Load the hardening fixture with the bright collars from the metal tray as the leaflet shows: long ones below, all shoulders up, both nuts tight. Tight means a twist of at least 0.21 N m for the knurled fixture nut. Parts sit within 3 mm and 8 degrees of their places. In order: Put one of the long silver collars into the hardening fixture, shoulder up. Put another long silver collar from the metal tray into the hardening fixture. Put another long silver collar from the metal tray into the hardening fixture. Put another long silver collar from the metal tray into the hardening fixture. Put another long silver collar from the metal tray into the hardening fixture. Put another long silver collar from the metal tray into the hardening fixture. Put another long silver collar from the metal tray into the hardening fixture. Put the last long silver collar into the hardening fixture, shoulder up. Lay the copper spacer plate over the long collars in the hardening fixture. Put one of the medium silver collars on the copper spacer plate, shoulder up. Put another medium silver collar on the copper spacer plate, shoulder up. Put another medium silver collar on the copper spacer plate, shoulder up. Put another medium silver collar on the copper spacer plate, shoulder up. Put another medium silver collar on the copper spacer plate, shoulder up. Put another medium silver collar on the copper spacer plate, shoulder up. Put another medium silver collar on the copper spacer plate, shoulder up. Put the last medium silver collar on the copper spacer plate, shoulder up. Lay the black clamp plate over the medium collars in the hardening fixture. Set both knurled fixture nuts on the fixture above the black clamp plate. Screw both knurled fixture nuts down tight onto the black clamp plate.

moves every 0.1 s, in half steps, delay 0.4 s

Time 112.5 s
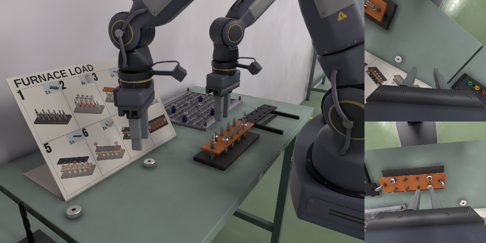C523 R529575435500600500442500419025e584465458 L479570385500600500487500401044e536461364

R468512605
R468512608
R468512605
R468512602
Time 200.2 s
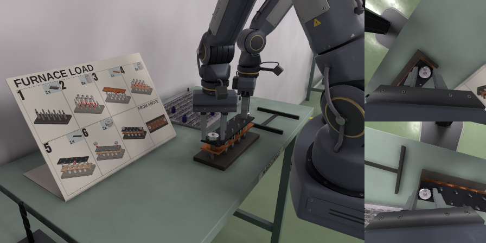C523 R553584461500600500480500402039e598462471 L522584420500600500400500493038e539463376

R501500499500390500500 L501500499499396501500
R501498499500388500500 L501500499501396501500
R501498499501386501500 L501500499501394501500
R501498499501386501500 L501498499500394500500
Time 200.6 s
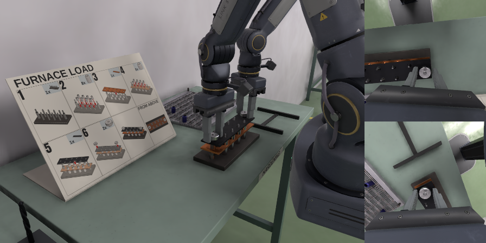C523 R553584462500600500559500420039e600465477 L523584420500600500434500424038e545461381

R501500499500386500500 L501498499500394500500
R501500499500388500500 L501498499500396500500
R501500499500388500500 L501500499500396500500
R501498499501386501500 L501500499499394501500
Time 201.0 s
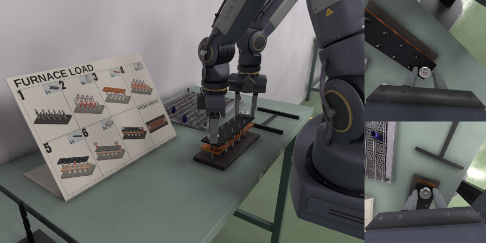C523 R553584462500600500599500489039e602468483 L523585420500600500506500400038e552461387

R501498499501388501500 L501500499500394503500
R501498499500388500500e506526531 L501498499501396501500
R501500499500388500500 L501498496500398500500
R501500499500402500500 L500498497500410500500
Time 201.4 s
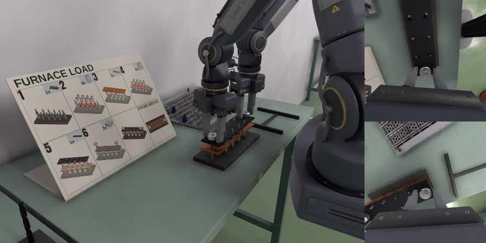C523 R553584462500600500576500566039e603472489 L523584420500600500574499433038e560462393

R501500499500418500500 L501500499500424500500
R500498497500452500500 L501500499500454500500
R500498497
hold
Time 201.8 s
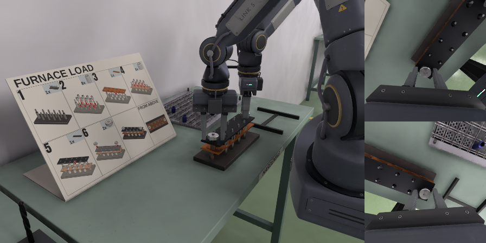C523 R553584462500600500497500600039e604477496 L523584420500600500600500509038e570466401

R501498499500500500461 L500498497501502501462
hold
L501500499500500500500
hold
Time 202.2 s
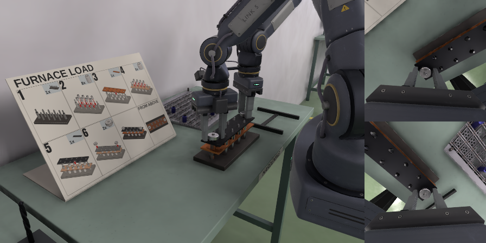C523 R553584462500600500475500597039e604479497 L523584420500600499596500529038e572467403

hold
L500498497
R500500497501506501500 L500498497500506500500
R500500497501532501500 L500498497500530500500
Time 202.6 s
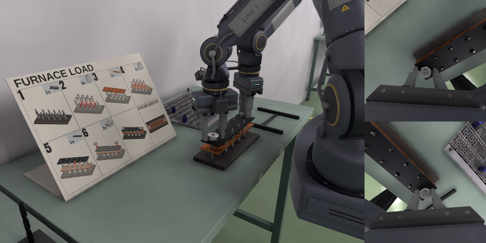C523 R553584462500600499475501597029e605479497 L523584420500600500596500529035e572467403

R501500499500564500500 L500498497500560500500
R501500499500590500500 L500498497500584500500
R501500499500606500500 L500498497500598500500
R501500499500610500500 L500498497500602500500
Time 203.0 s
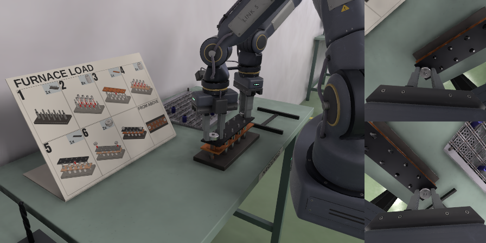C523 R553584462500600500485500599029e604478496 L523584420500600500598500520029e571467402

R501500499499612499500 L500498497500606500500
R501500499499612499500 L500498497500606500500
R501500499500612500500 L500498497500604500500
R501500499500616500500 L500498497499606499500
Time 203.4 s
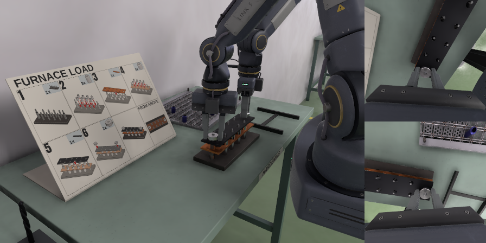C523 R553584462499600500554500584029e604474491 L523584420500600499589500454029e564464396

R501500499500612500500 L500498497499604499500
R501500499500612500500 L500498497499606499500
R501500499500612500500 L500498497499604499500
R501500499499612499500e491490480 L500498497499604499500
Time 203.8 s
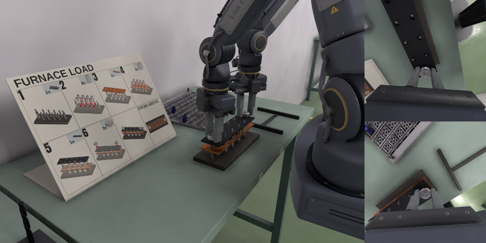C523 R553584462499600500596501527029e603470487 L523585420499600500540500409029e558462391

R501500499499612499500 L500498497500604500500
R501500499499612499500 L500498497500604500500
R501500499500612500500 L500498497499604499500
R501500499499614499500 L500498497499606499500
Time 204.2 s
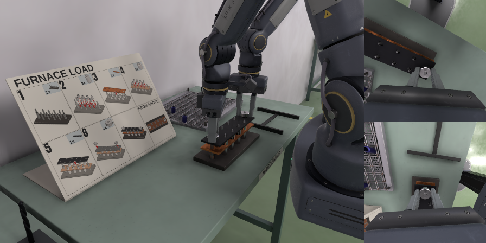C523 R553584462499600500579500439029e601466480 L523585420500600500455499410029e548461383

R501500499499612499500 L500498497500604500500e473506479
R501500499499614499500 L501498499500606500500
R501500499499610499500 L501498499500604500500
R501500499499612499500 L501498499499606499500
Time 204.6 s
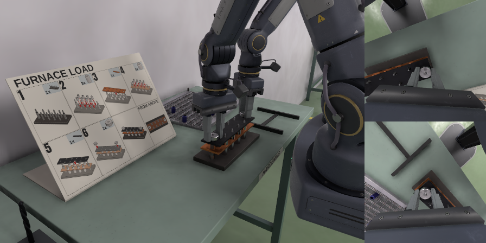C523 R553584462499600500520500402029e600464476 L523585420500600499410500457029e543462379

R501500499500614500500 L501498499499608499500
R501500499500612500500 L501498499501606499500
R501500499500616500500 L501500499501608499500
R501498499500616500500 L501500499500606500500
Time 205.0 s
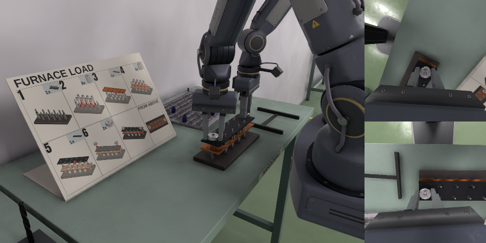C523 R553584462500600500441499419029e598462469 L523585420500600500405500533029e537463375

R501498499500614500500e491496466 L501500499500608500500
R501498499500612500500 L503500497500606500500
R501498499500616500500 L503500497500608500500
R501498499500614500500 L504500499500608500500
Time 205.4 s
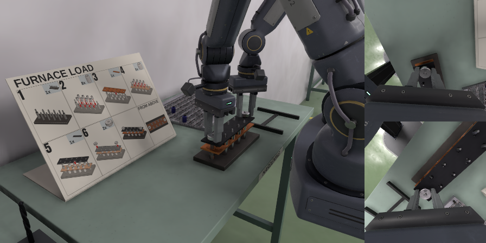C523 R553584462500600500401500490029e596460461 L522584420500600500455500589030e530466370

R501498499500612500500 L503500497500606500500
R501500499500600500500 L503500497499594499500e481514490
R500500500500582500500 L503500497499576499500
R500500500500550500500 L501500499500546500500
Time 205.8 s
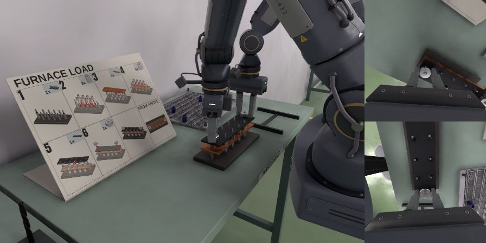C523 R553584462500600500425501566030e594459454 L522584420500600500531500595029e525469366

R503500500500518500500 L500500497500518500500
R503498500
hold
R503498500500502500500 L500500497499502501500
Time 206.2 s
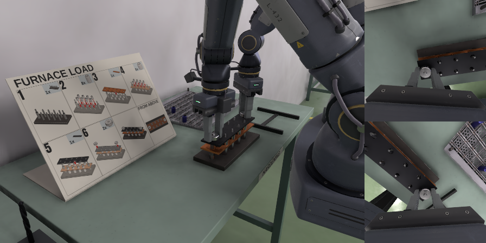C523 R553584461500600500481500598030e591459445 L523584420500600500580500560029e521472363

R503498500500514500500 L500500497499514501500
R503498500500526500500 L500500497499526501500
R501498499500520500500 L501500496500520500500
hold
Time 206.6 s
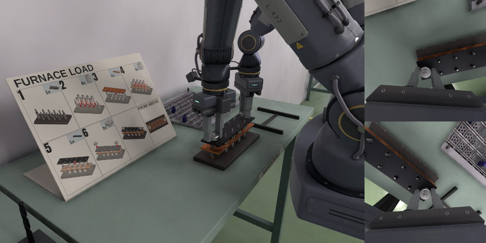C523 R553584461500600499485500599029e591459444 L523584420500600500582500557029e520472363

hold
R499498499501502501515 L500500497499502501515
hold
hold
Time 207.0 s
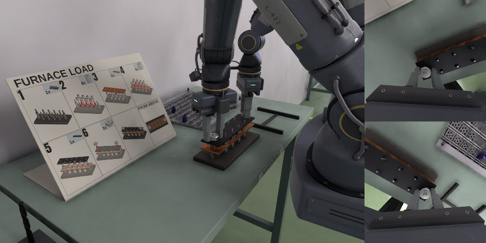C523 R553584462500600499496501600029e591459443 L523584420500600500589500546029e520473362

hold
hold
R503500500
R503498500 L503496500500498500500
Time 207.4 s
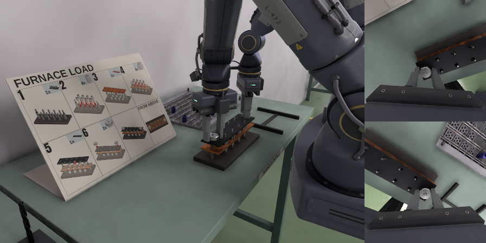C523 R553584462499600500497500600032e591459443 L522585420500600500589500545038e520473362

R503482500500494500500 L503480500500494500500
R503462500500488500500 L503460500500488500500
R501438504500480500500e554478510 L499438499500478500500
R502426510500472500500 L491426497500472500500
R499428524500468500500 L479428493500470500500
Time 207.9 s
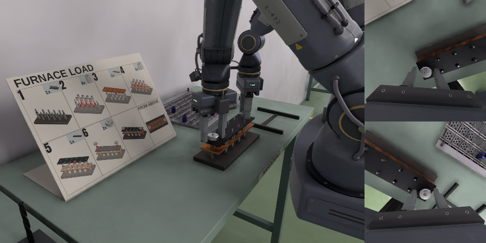C523 R553584462499600500497500600044e591459442 L522584419500600500589501546044e520473362

R498440537501468499500 L466440489500468500500
R497450544501470499500 L457452490499468499500
R498454545500470500500 L456454491499470499500
R499464535500476500500 L467464491500476500500
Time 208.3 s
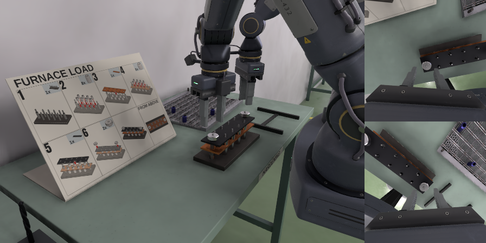C523 R553571463499600500480500598044e601455444 L521571419499600500580500560044e525468357

R501474525500484500500 L477474492500482500500
R500486511500492500500 L489488495
R500496506
L501498499
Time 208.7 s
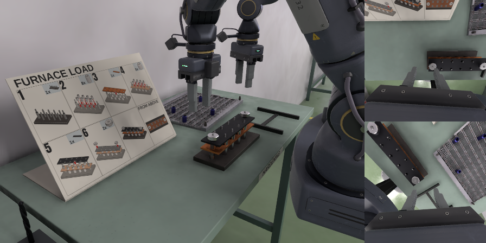C523 R552560473499600500458500591044e611453451 L511560417500600500563500577044e529465350

hold
hold
hold
R500498497
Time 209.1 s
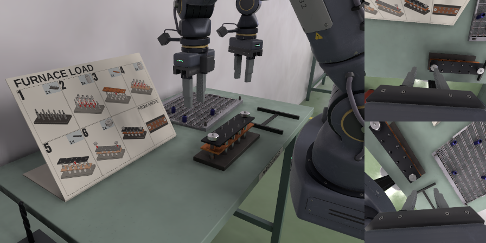C523 R552558475499600500454500589044e611453452 L510558417501600499560500580044e530464350

R501498496
hold
hold
hold
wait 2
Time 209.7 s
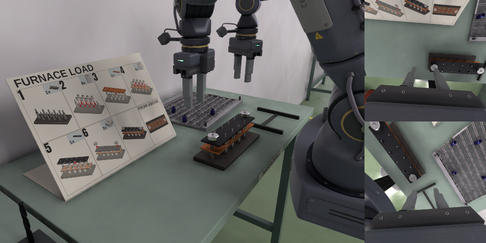C523 R552558474500600500454500589044e611453452 L510558416501600499560500580044e530464350

hold
hold
hold
hold
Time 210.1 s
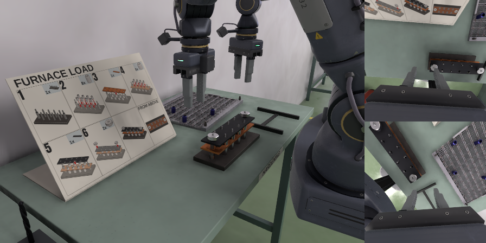C523 R552558474499600500455500589044e611453452 L510558417501600499560500580044e530464350

hold
hold
hold
hold
